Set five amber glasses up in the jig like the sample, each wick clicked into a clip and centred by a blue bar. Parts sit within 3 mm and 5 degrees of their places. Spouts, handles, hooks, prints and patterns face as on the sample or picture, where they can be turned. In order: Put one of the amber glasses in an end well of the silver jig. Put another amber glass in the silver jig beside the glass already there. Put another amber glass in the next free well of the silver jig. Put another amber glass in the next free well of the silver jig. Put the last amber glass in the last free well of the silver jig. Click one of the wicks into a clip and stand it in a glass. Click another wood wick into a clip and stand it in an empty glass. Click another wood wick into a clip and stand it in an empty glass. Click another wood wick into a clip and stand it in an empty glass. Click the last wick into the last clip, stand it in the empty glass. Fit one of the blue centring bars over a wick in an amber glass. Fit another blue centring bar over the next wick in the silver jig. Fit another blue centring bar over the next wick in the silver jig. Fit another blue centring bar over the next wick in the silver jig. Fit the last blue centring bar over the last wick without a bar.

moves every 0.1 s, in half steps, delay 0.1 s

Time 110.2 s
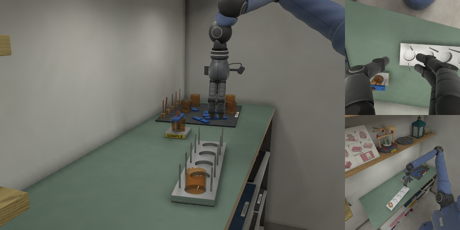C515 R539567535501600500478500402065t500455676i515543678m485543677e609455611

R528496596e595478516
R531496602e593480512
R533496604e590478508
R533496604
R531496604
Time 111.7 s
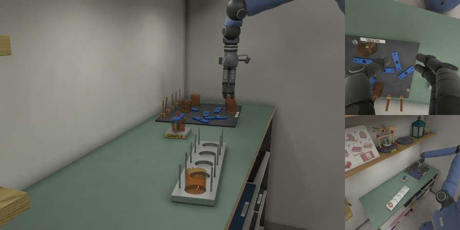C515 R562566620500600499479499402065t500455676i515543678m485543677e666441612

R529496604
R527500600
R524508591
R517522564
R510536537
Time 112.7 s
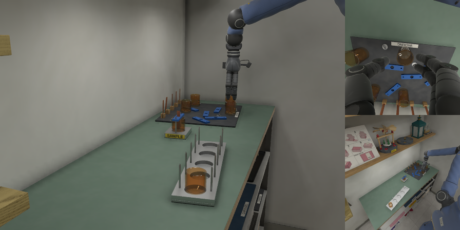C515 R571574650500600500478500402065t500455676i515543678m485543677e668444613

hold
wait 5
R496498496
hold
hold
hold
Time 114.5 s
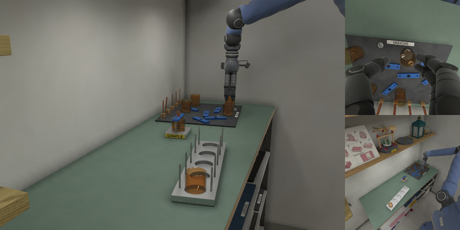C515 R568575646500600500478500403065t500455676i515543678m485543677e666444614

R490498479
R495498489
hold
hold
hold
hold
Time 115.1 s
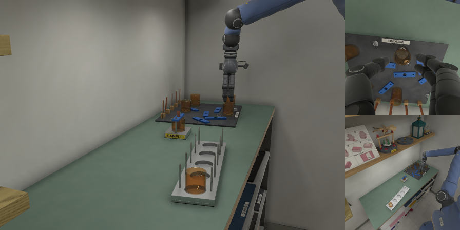C515 R566575642500600500478500403065t500455676i515543678m485543677e665444614

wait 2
R500506500
R500518500t500503500i500497500m500497500
R500532500i500498500m500498500
R500538498i500497500
R502530498t500504500i500497500m500498500
R500518498t500501500i500500501m500500501
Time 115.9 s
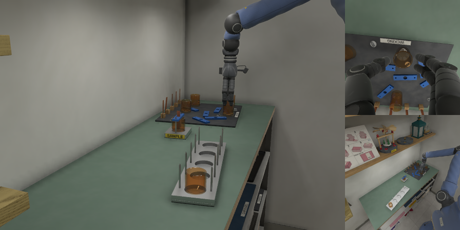C515 R566581643500600500478500403061t500458677i515541678m485541678e664447616

R500506498i500500501m500499500
Rt500499500
R500498498i500499499m500499500
Rt500504500i500495499m500496500
Rt500512500i500488499m500488500
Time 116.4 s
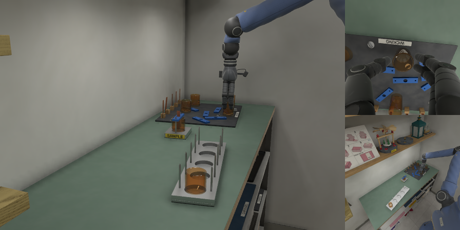C515 R566584643500600500478500403059t500459677i515540678m485540678e663448617

Ri500489500
Rt500503500i500498500m500498500
Rt500505498i500496499m500497499
Rt500510497i500493498m500494498
Rt500511497i500492498m500493498
Rt500512497i500490498m500491498
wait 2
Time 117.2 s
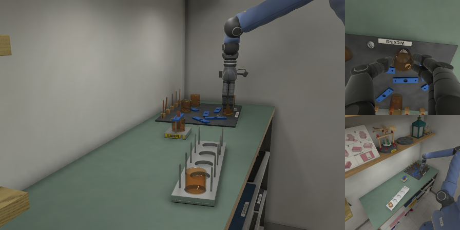C515 R566584643500600500478500403044t500466676i515533678m485533678e663448617

R500486498
R501474494
R497462475
R489454453e498494496
R480460425
R474468405
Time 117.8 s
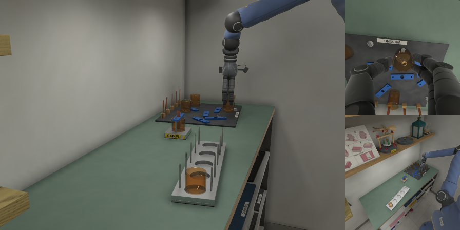C515 R565578638500600500478500403044t500466676i515533678m485533678e665446615

R473472397
R473472395
R473472393
R473472395
R471472394
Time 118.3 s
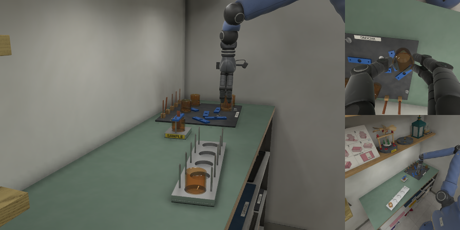C515 R558570611500600501477501403044t500466676i515533678m485533678e661444614

R473474395
R473474397
R473474395
R473474395500498500500
R473474395
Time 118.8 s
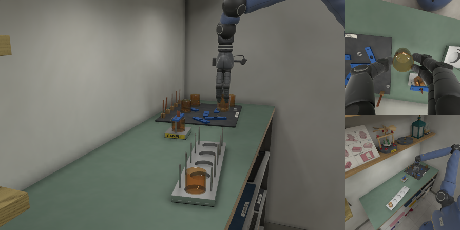C515 R551564586500600501477501403044t500466676i515533678m485533678e650443613

R473478395
R473480393
R473482393
R471484392
R473488397
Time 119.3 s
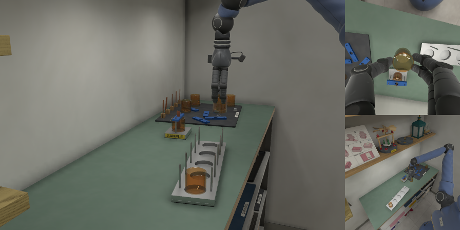C515 R542559554500600501478501402044t500466676i515533678m485533678e631445612

R475490399
R478492407
R481494415e421524483
R481494419e426524482
R480496423e435502469
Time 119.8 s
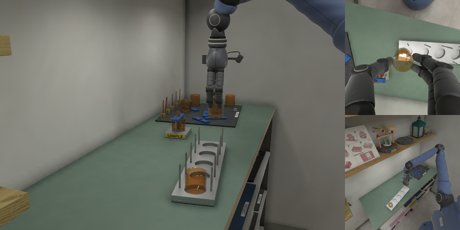C515 R535557528501600501478501402044t500466676i515533678m485533678e607447606

R482496426e451462448
R482494422e459440433
R481494413e453450431
R477496411
R476496409
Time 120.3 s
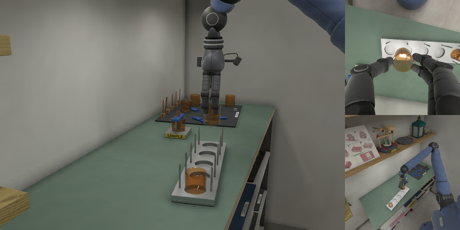C515 R530557507501600501478501402044t500466676i515533678m485533678e592436589

R474496403
R475496397
R473496393
R475506395
R476520403498500502500
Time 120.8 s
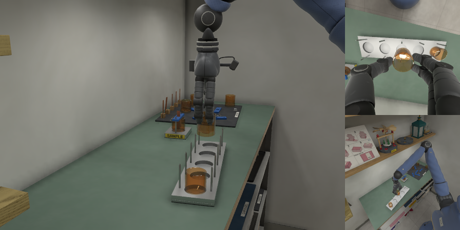C515 R522557480501600501478501402044t500466676i515533678m485533678e575427566

R481546432e435526447
R490570461e437546473
R497574488e453546489
R500560498
R502538500
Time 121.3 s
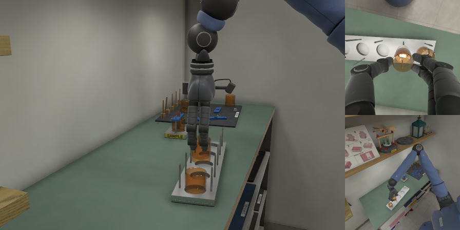C515 R518572464501600501478501402044t500466676i515533678m485533678e560432551

R504522500
R504510500
R502500500
hold
hold
hold
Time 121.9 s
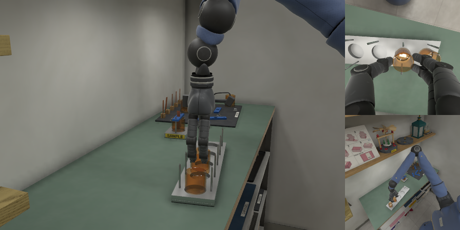C515 R518579464500600500478500402044t500466676i515533678m485533678e557435550

hold
hold
hold
hold
R506496501
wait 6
R502502500
R500510500
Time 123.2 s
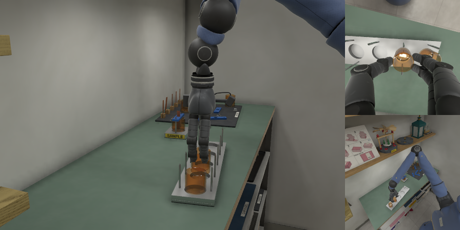C515 R518579464500600500478500402044t500466676i515533678m485533678e557435550

R500518500
R502520498
R504516498
R504510498
R502504498
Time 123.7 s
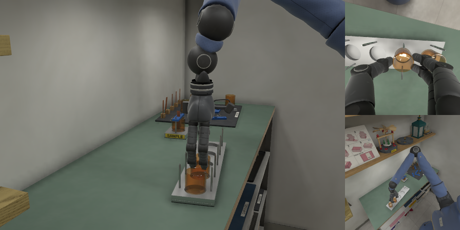C515 R518584464500600500478500402044t500466676i515533678m485533678e555437549

hold
R502496500
hold
hold
R502496498
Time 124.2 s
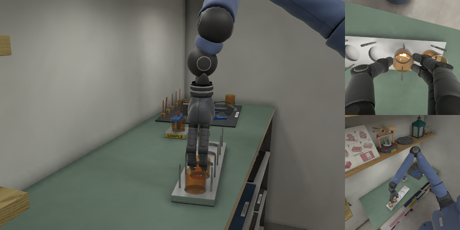C515 R518585464500600500478500402044t500466676i515533678m485533678e554438549

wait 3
Rt500506499i500495499m500496499
Rt500499500i500499500m500499500
Rt500499500i500502500m500502500
Rt500498500i500503500m500503500
Rt500497500i500504500m500504500
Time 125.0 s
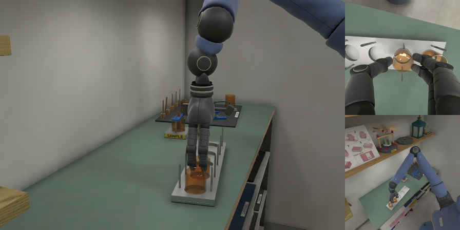C515 R518585464500600500478500402047t500464677i515534678m485534678e554438549

Rt500497500i500504500m500504500
Rt500497500m500502500
Rm500501500
Rm500501500
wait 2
R502486500
